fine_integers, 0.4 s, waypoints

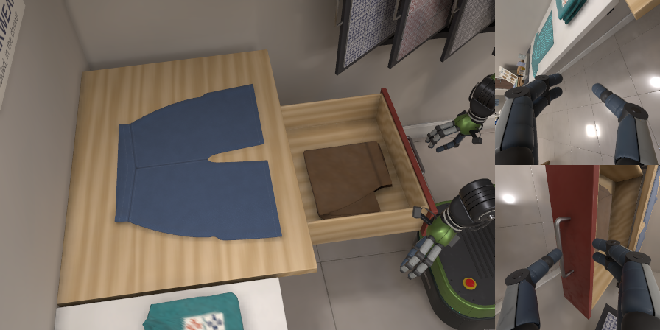R 317 -129 150, 74 7 -67, 66 6 74, 45, tips 0 -32 145, 12 30 146, -12 30 146. L 591 351 315, 72 43 -54, -20 -62 -76, 44, tips 0 31 146, 12 -30 147, -12 -30 147. Base. Camera 979 869 1453, -3 -61 -79, -99 11 -5
31690,-12868,15018,16505,18185,8112,4490,0,-3185,14502,1152,3005,14633,-1151,3026,14639,59114,35056,31498,-21757,6544,-8266,4411,0,3099,14579,1151,-3022,14666,-1152,-3022,14667,0,0,0

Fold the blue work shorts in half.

35112,-12524,21609,11673,21429,9428,4519,0,-3205,14507,1152,3026,14632,-1152,3044,14637,59994,37158,31373,-23767,1539,-7357,4412,0,3127,14584,1151,-3007,14690,-1151,-3007,14690,-5,11,0
